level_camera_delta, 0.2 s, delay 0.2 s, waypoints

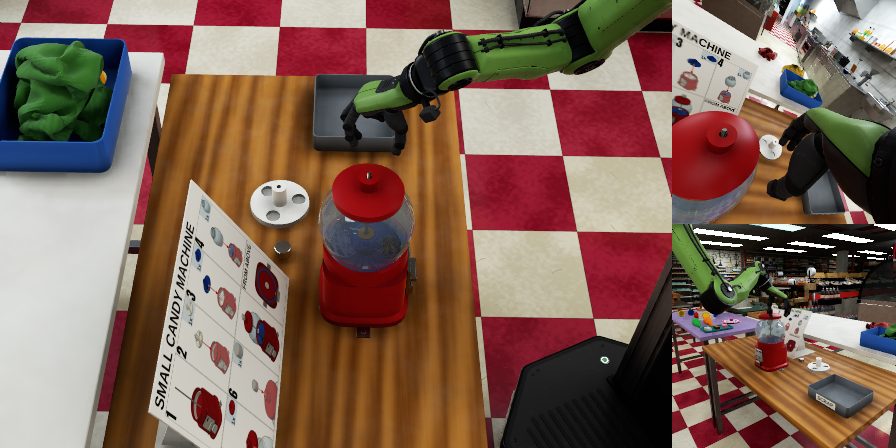R 73 1115 1102, 0 100 0, -93 0 37, 55, tips 15 10 124, 23 80 126, 6 80 125, -10 40 66. Base. Camera 1406, 1 77 64, 100 -1 0

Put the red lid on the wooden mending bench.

R490445429500473500492t500505500i500497500m500495499r500501500 B500500500
